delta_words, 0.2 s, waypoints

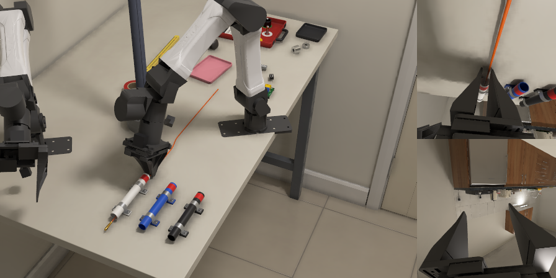R -406 927 917, 18 31 -93, 95 18 24, 75. L -139 1023 1106, -20 90 -38, 88 0 -47, 15. Camera 1836, 0 64 77, 100 -1 0

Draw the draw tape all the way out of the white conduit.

L left 2 up 1 near 2 tipleft 1 close 15
